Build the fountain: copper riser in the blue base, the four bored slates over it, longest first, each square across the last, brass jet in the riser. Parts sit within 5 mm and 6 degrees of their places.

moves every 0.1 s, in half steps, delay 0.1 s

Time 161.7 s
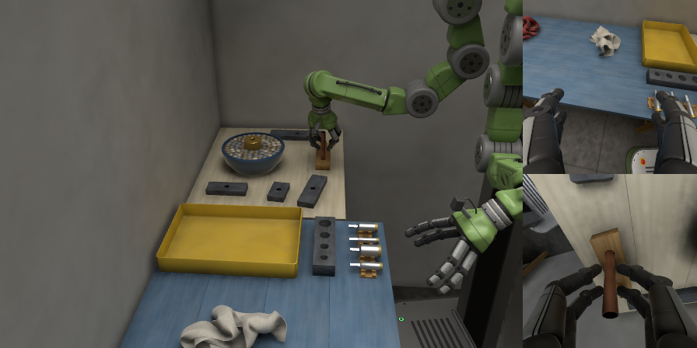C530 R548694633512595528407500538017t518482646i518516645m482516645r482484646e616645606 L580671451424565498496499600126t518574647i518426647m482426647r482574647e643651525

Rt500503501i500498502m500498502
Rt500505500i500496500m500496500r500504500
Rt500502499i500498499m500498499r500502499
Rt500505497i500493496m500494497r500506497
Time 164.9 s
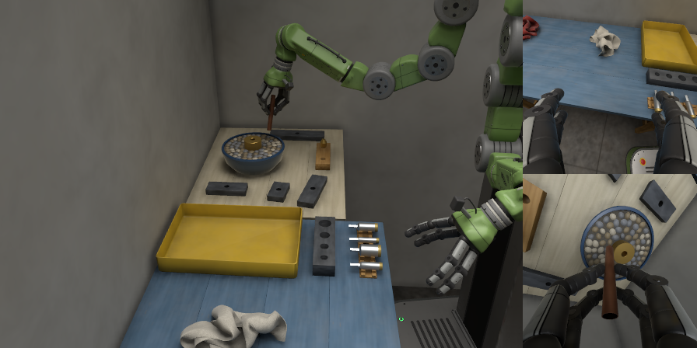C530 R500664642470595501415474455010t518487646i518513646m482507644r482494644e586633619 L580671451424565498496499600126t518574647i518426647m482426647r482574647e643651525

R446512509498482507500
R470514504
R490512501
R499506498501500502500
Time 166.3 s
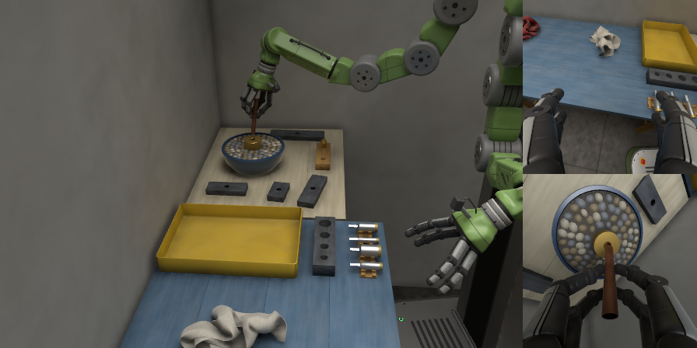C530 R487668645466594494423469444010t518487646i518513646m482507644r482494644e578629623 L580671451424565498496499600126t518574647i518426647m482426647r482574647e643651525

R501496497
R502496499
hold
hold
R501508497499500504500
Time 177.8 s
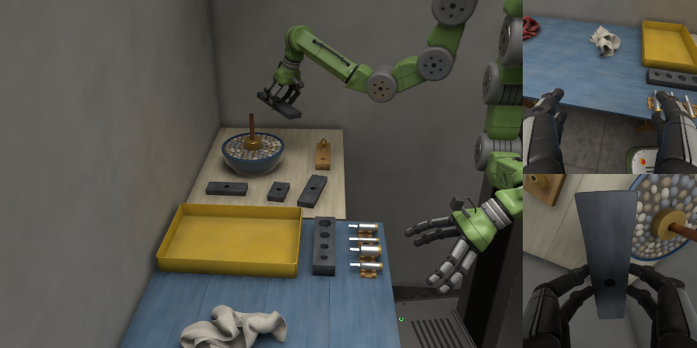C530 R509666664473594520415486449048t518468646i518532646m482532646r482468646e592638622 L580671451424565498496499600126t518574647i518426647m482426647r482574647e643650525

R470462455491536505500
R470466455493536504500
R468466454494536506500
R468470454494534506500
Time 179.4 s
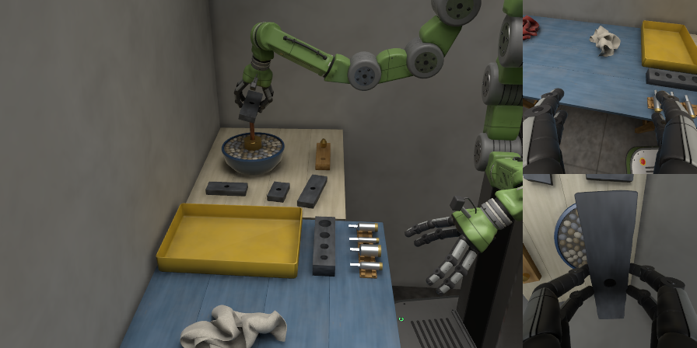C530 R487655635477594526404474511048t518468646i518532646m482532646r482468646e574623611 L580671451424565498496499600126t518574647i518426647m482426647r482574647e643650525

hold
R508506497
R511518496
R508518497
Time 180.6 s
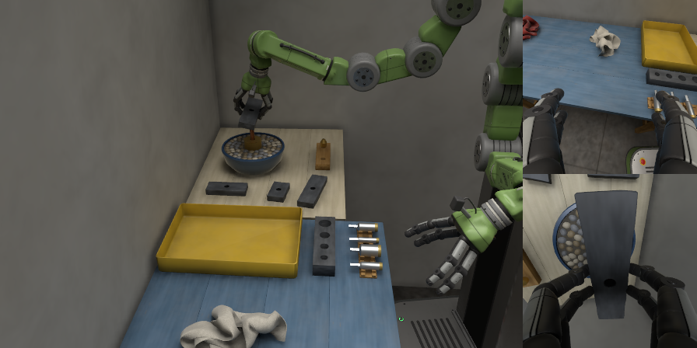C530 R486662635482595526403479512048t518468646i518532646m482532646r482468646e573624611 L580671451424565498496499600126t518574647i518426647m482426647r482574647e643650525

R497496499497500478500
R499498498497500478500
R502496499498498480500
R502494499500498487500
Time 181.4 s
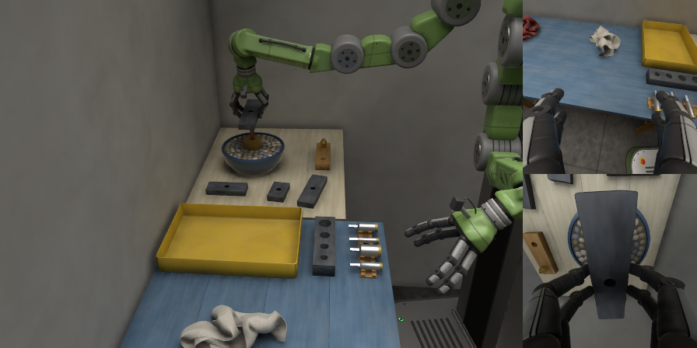C530 R486663635503597524401500512048t518468646i518532646m482532646r482468646e561610612 L580671451424565498496499600126t518574647i518426647m482426647r482574647e643650525

Rt500521494i500469489
R504496499
hold
R506494498
hold
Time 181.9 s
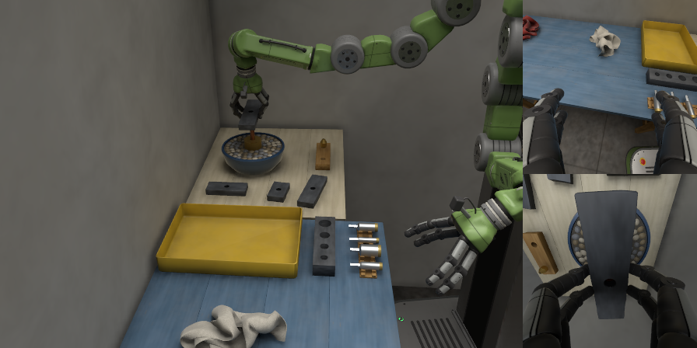C530 R486663635503597524401500512048t518468646i518532646m482532646r482468646e561610612 L580671451424565498496499600126t518574647i518426647m482426647r482574647e643650525

hold
hold
R502510499
R502530499
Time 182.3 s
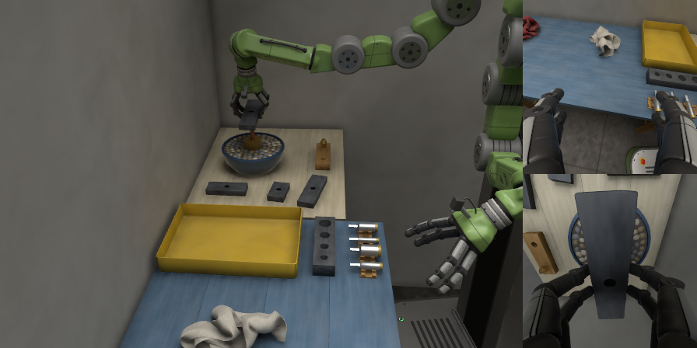C530 R486663635502597524401500512048t518468646i518532646m482532646r482468646e561610612 L580671451424565498496499600126t518574647i518426647m482426647r482574647e643650525

R504544499
R503550497
R503554497
R504552499
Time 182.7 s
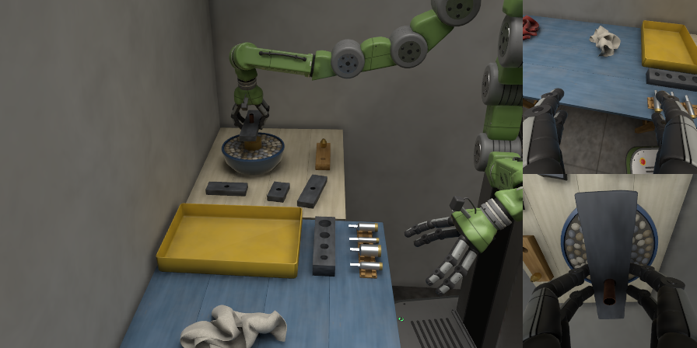C530 R486676635503597524401500512048t518468646i518532646m482532646r482468646e561614612 L580671451424565498496499600126t518574647i518426647m482426647r482574647e643650525

R504540499
R504530499t500516496i500476493m500476493r500524493
R503514497t500506499i500492499m500491499r500509499
Rt500499500i500501500m500501500r500499500
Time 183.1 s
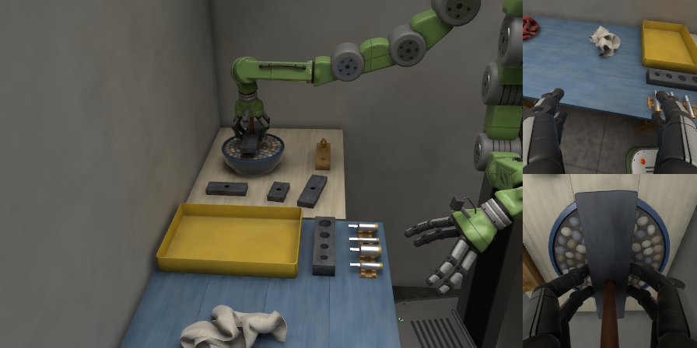C530 R486684636503597524401500512048t518468646i518532646m482532646r482468646e561616612 L580671451424565498496499600126t518574647i518426647m482426647r482574647e643650525

Rt500499500i500501500m500501500r500499500
Rt500498500i500501500m500501500r500498500
Rt500498500i500501500m500501500r500498500
Rt500494500i500505500m500505500r500494500
Ri500507500m500507500
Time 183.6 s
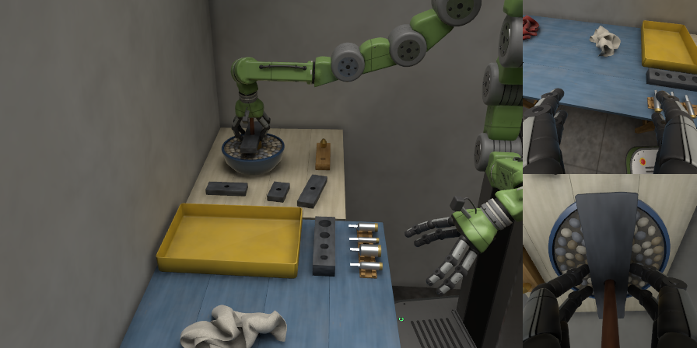C530 R486684635502597524401500512054t518465646i518535646m482535647r482465647e561616612 L580671451424565498496499600126t518574647i518426647m482426647r482574647e643650525

R503498501i500505500m500505500
R503498501
hold
Rr500499500
hold
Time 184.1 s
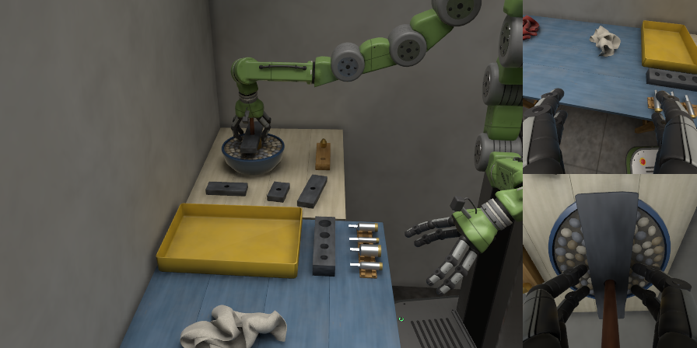C530 R486684635502597524401500512064t518460646i518540646m482540647r482460647e561616612 L580671451424565498496499600126t518574647i518426647m482426647r482574647e643650525

hold
R502474499
R504450492499502503500e504500499
R510438465496502508500e522516484
R519442437494502515500e539532472 Le501504497
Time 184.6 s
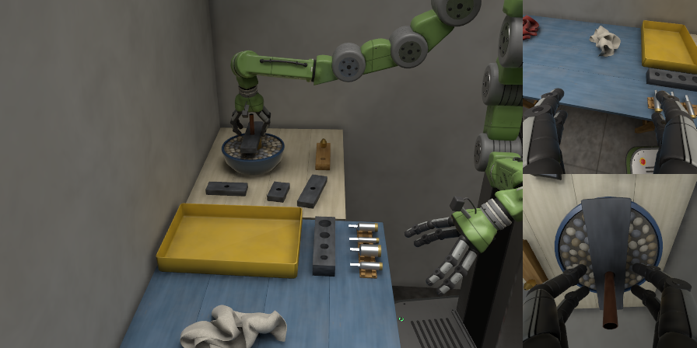C530 R486677634501597523401498513064t518460646i518540646m482540647r482460647e562616612 L580671451424565498496499600126t518574647i518426647m482426647r482574647e643650525

R532462420493504523500e565554468
R546488415489504531500e587574469
R554504415486504534500e599576474
R558516413483504531500e604570476
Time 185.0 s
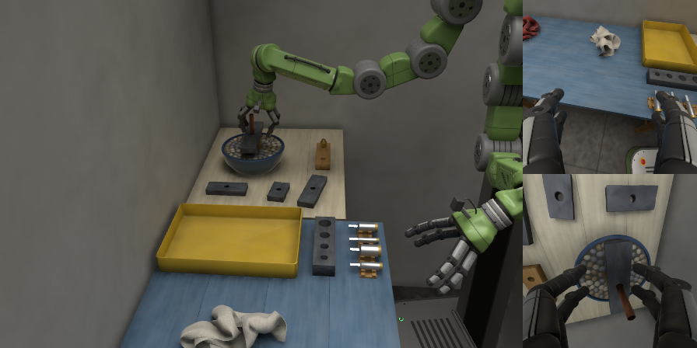C530 R493671617482597517403479515064t518460646i518540646m482540647r482460647e576628606 L580671451424565498496499600126t518574647i518426647m482426647r482574647e643650525

R563526416480506523500e595558481
R565532417480506515500
R568540420478506503500
R570544424474506492500
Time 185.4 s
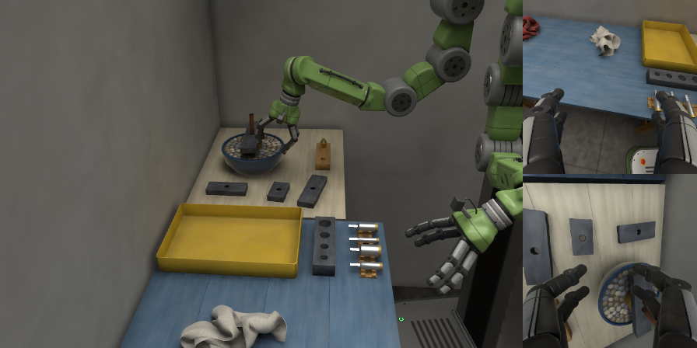C530 R506676598467594505409467523064t518460646i518540646m482540647r482460647e597641601 L580671451424565498496499600126t518574647i518426647m482426647r482574647e643650525

R569550435473506482500
R569556448474506473500
R572564462475506470500
R572566476479504473500
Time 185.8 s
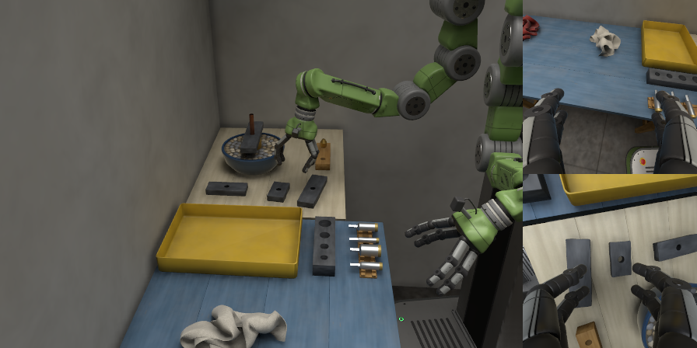C530 R521687585481597489406485532064t518460646i518540646m482540647r482460647e607644601 L580671451424565498496499600126t518574647i518426647m482426647r482574647e643650525

R565560498485502480500
R550548511490502489500
R529530511
R515514508
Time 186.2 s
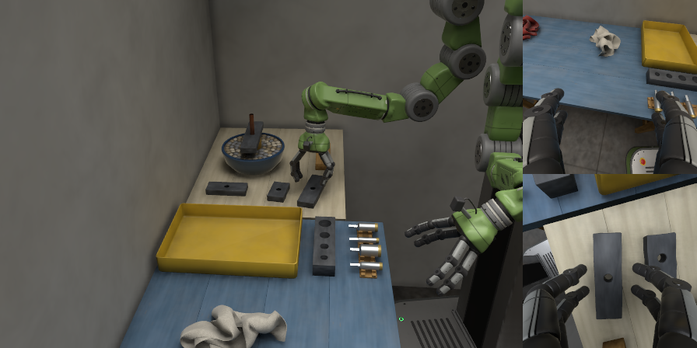C530 R533699584492598480406500535064t518460646i518540646m482540647r482460647e614646602 L580671451424565498496499600126t518574647i518426647m482426647r482574647e643650525

R506504504
hold
hold
hold
hold
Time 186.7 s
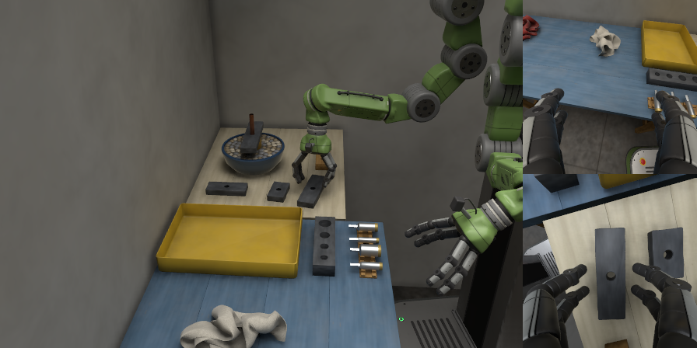C530 R534701585492598479406500535064t518460646i518540646m482540647r482460647e615647603 L580671451424565498496499600126t518574647i518426647m482426647r482574647e643650525

hold
hold
R501500502
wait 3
R501516502
R501532502t500503500i500497500m500497500r500503500
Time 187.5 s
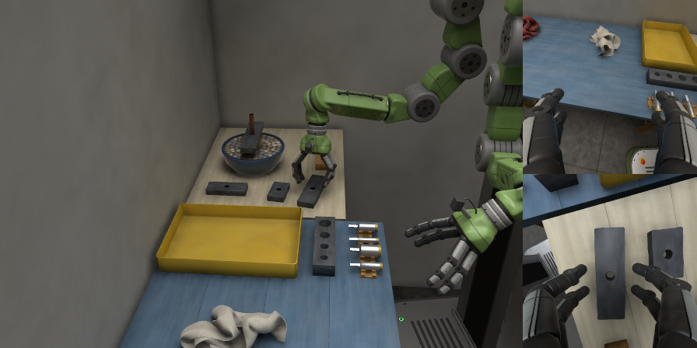C530 R534701585492598479406500535064t518460646i518540646m482540647r482460647e615647603 L580671451424565498496499600126t518574647i518426647m482426647r482574647e643650525

R501536502t500506499i500492499m500492499r500508499
R501530502t500502500i500498500m500498500r500502500
R502518499t500506500i500491499m500491499r500509499
Rt500498501i500502501m500502501r500498501
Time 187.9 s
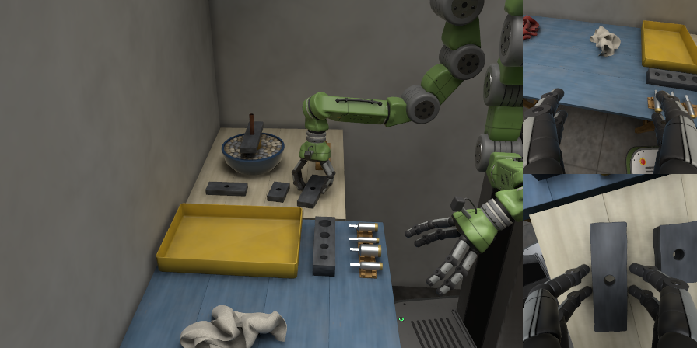C530 R534708585493598479406500534055t518464646i518535646m482536646r482465646e615648603 L580671451424565498496499600126t518574647i518426647m482426647r482574647e643650525

Rm500502500
R503500501t500504500i500494500m500494500r500506500
Rt500516497i500477495m500477495r500522495
Rt500526493i500464488m500464488r500536488
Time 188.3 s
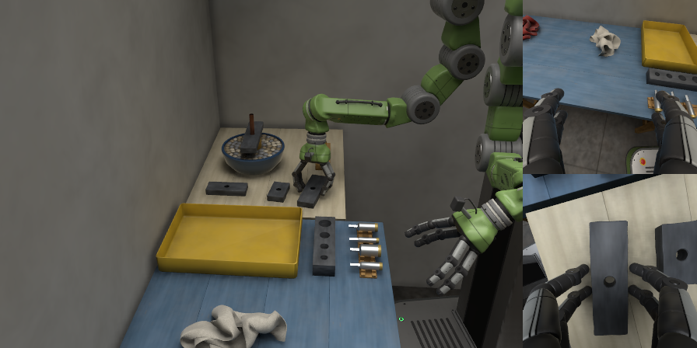C530 R534709585492598479406500535055t518464647i518535647m482535647r482464647e615648603 L580671451424565498496499600126t518574647i518426647m482426647r482574647e643650525

Rt500527491i500462485m500462485r500538485
Rt500525492i500464486m500464486r500537486
Rt500524492i500466487m500466487r500535487
Rt500523493i500467488m500467488r500534488
Rr500533489
Rt500522494i500468489m500468489r500532489
R503496501
R503478501
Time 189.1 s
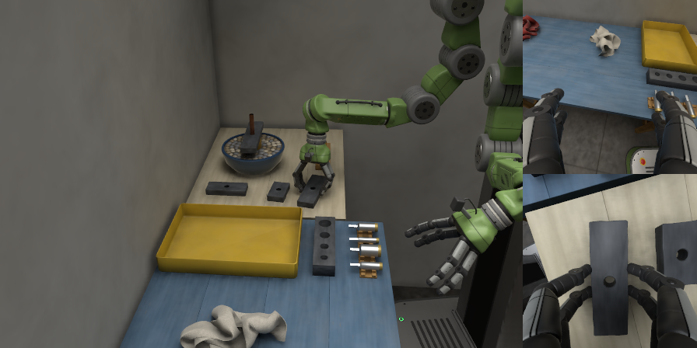C530 R534709585492598480406500535048t518468646i518532646m482531646r482468646e615648603 L580671451424565498496499600126t518574647i518426647m482426647r482574647e643650525

R499454503500502500500
R486426515500510506500
R478412528499520511500
R473420532500528513500e495494504 Le500498500
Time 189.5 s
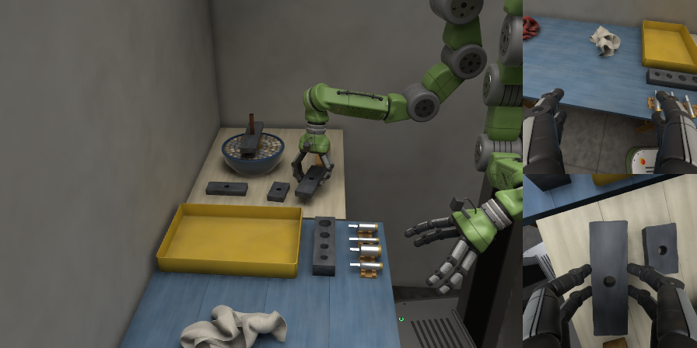C530 R532698588489597480408497539048t518468646i518531646m482531646r482468646e616647603 L580671451424565498496499600126t518574647i518426647m482426647r482574647e643650525

R473438532500532513500t500521494i500469490m500469490r500531490
R471448533497536511500
R470450535497536511500
R468452538499536509500
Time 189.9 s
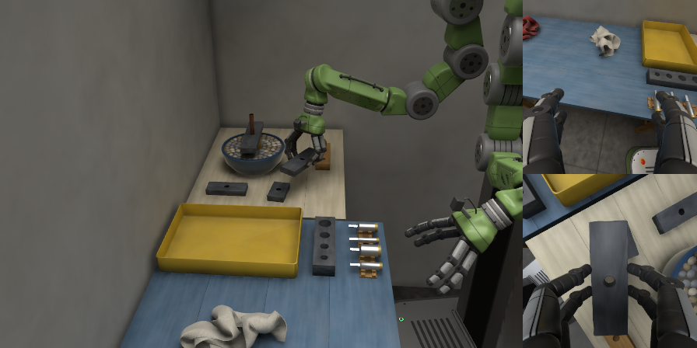C530 R524684596474595484423490564048t518468646i518531646m482531646r482468646e615645604 L580671451424565498496499600126t518574647i518426647m482426647r482574647e643650525

R468452538498536507500
R466452539497536503500
R465454541497536503500
R465456541496536501500
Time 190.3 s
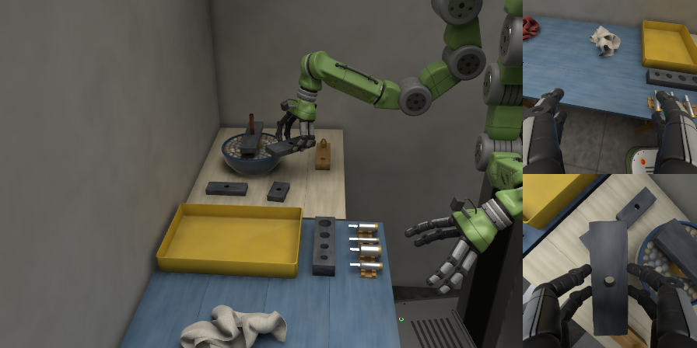C530 R517676604468594489441490580048t518468646i518531646m482531646r482468646e610643605 L580671451424565498496499600126t518574647i518426647m482426647r482574647e643650525

R463456542496536501500
R463456542498536501500
R464456544498536501500
R464458544496536506500
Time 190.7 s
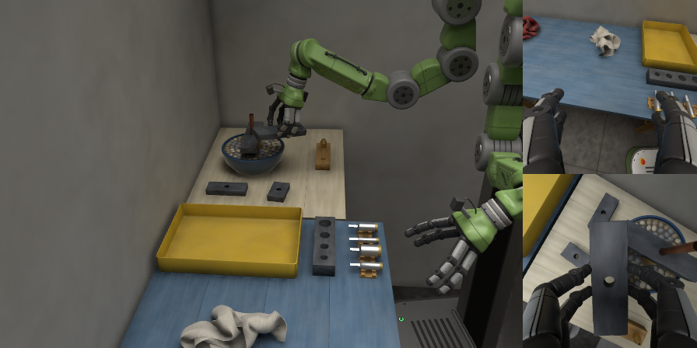C530 R508668613466594496465492593048t518468646i518531646m482531646r482468646e602638607 L580671451424565498496499600126t518574647i518426647m482426647r482574647e643650525

R463460542495534510500
R464464544495534510500
R463464546494534513500
R458464550494534513500
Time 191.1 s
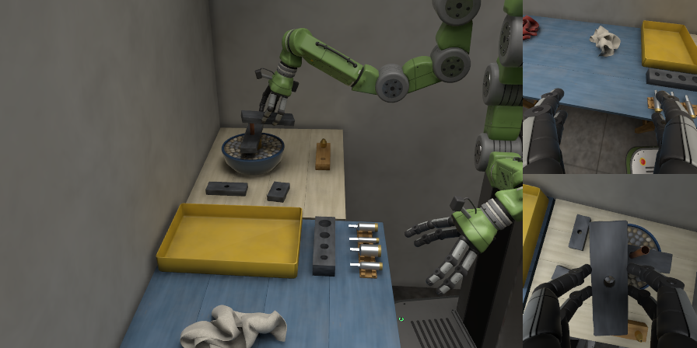C530 R499660623461592501491495600048t518468646i518532646m482531646r482468646e595633610 L580671451424565498496499600126t518574647i518426647m482426647r482574647e643650525

R452466554494530513500
R458478550495520510500
R467492540497512505500
R482498523
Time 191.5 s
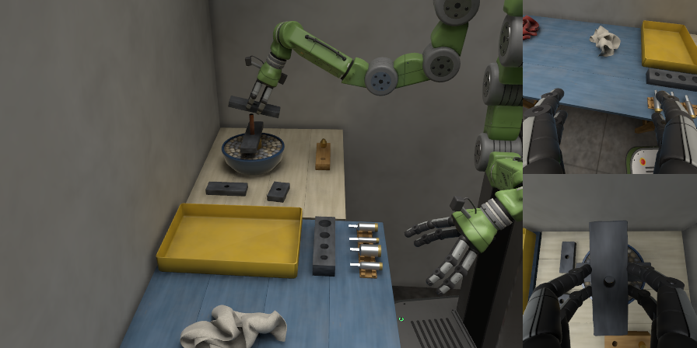C530 R489655634455589505511500599048t518468646i518532646m482531646r482468646e588629614 L580671451424565498496499600126t518574647i518426647m482426647r482574647e643650525

R496500508
hold
R505496496501500502500
hold
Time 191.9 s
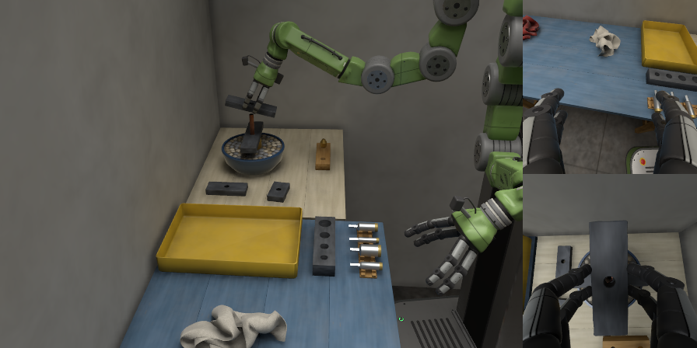C530 R487656636455589506512500599048t518468646i518532646m482531646r482468646e586628615 L580671451424565498496499600126t518574647i518426647m482426647r482574647e643650525

hold
hold
R508500497501500502500
R511504496
R511508496499500503500
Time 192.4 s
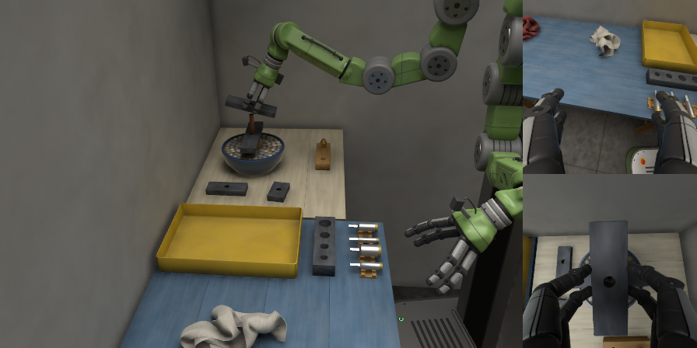C530 R488657636454589506512500599048t518468646i518532646m482531646r482468646e586629615 L580671451424565498496499600126t518574647i518426647m482426647r482574647e643650525

R507508496
R503510497
R500506500
R498504501
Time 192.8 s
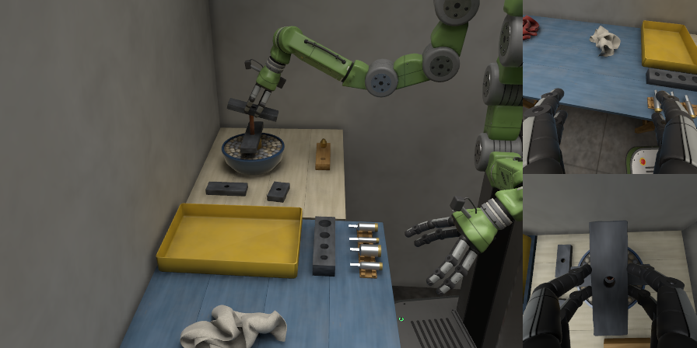C530 R489659636453588505512500599048t518468646i518532646m482531646r482468646e588631615 L580671451424565498496499600126t518574647i518426647m482426647r482574647e643650525

R497502499
R499502498
R500500500
R498498501499500492500
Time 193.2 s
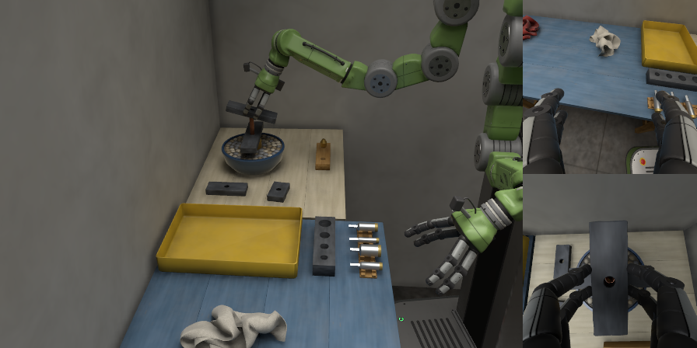C530 R487661636453588505512501599048t518468646i518532646m482531646r482468646e588631615 L580671451424565498496499600126t518574647i518426647m482426647r482574647e643650525

R497496499498500482500e460478507 Le500498500
R497494499497500478500
R497496499497500478500
R498498501497500478500
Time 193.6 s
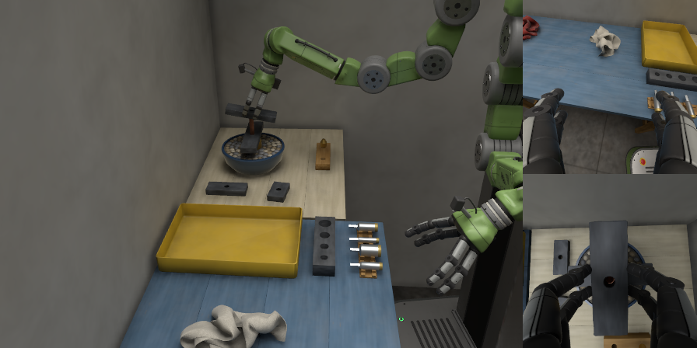C530 R487662636463593504512500599048t518468646i518532646m482531646r482468646e581627616 L580671451424565498496499600126t518574647i518426647m482426647r482574647e643650525

R500498500498500480500
R504496499500500487500
hold
hold
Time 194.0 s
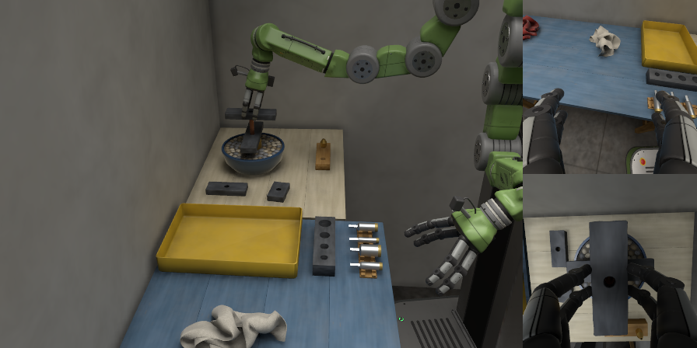C530 R486663636477597503512500599048t518468646i518532646m482531646r482468646e574620617 L580671451424565498496499600126t518574647i518426647m482426647r482574647e643650525

hold
hold
hold
R502514499
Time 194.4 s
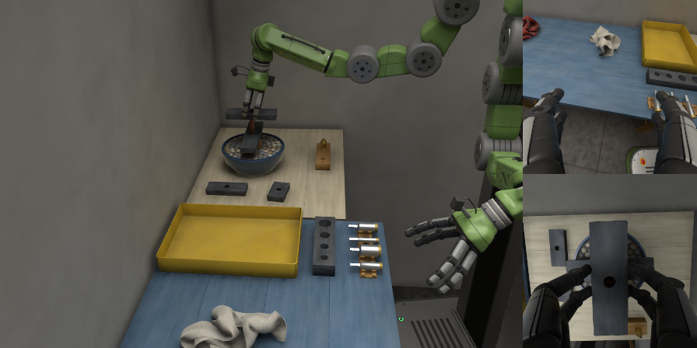C530 R487663636477597503512500599048t518468646i518532646m482531646r482468646e574620617 L580671451424565498496499600126t518574647i518426647m482426647r482574647e643650525

R502534499
R502550499e502508499 Le501508496
R502554499500500500500
R504548499
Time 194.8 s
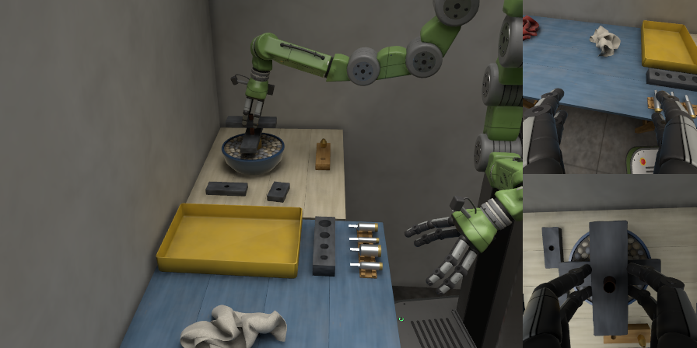C530 R486674636478597503512500599048t518468646i518532646m482531646r482468646e575622617 L580671451424565498496499600126t518574647i518426647m482426647r482574647e643651525

R501534497t500516496i500476493m500476493r500524494
R502516499t500506499i500492499m500491499r500508499
Rt500499500i500501500m500501500r500499500
R504500499t500499500i500501500m500501500r500499500
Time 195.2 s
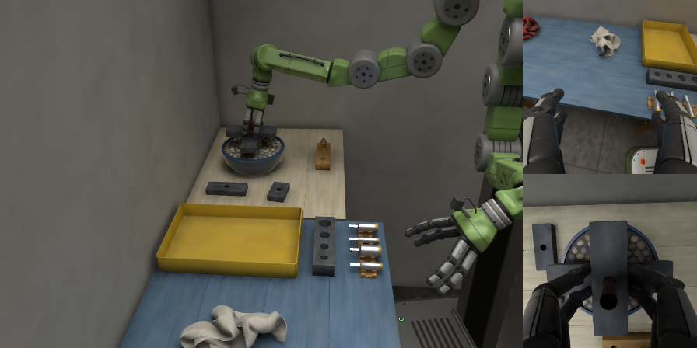C530 R486679636478597503512500599049t518467646i518532647m482532646r482467646e575624617 L580671451424565498496499600126t518574647i518426647m482426647r482574647e643651525

Rt500499500i500502500m500502500r500499500
Rt500498500i500502500m500502500r500498500
Rt500494500i500506500m500506500r500495500
Rt500494500i500506500m500508500r500493500
Rt500496500m500508500r500492500
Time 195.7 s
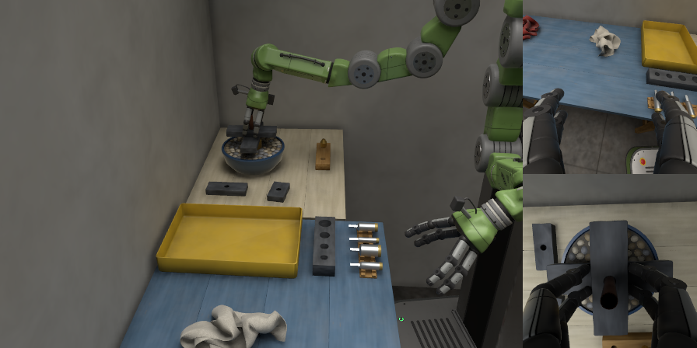C530 R486679636477597503512500599056t518463646i518536647m482535646r482464646e575624617 L580671451424565498496499600126t518574647i518426647m482426647r482574647e643651525

Rm500507500
Rr500495500
hold
hold
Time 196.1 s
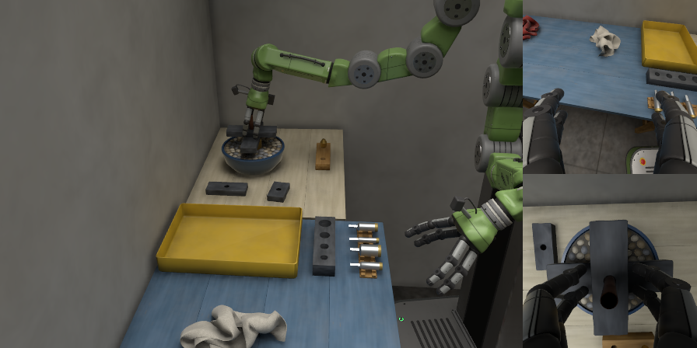C530 R486679636478597503512500599064t518460646i518540647m482542646r482458646e575624617 L580671451424565498496499600126t518574647i518426647m482426647r482574647e643651525

R502476499e496502501 L502486499e500498500
R502450499m500501501r500499501 L502472499e499496492
R500422500m500498500r500502500 L502456499e498496486
R500404494m500497500r500504500 L502448499e496498482
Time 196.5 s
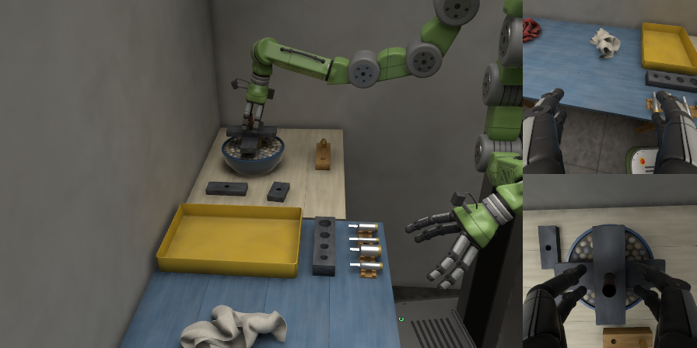C530 R486672636477597503512500599065t518460646i518540647m482544647r482456647e575624617 L580667451424565498496499600126t518574647i518426647m482426647r482574647e643650524

R487400475m500497500 L504456499
R474408454497500499500e462448487 L504470499
R465416440496500499500
R463424432 L500496500
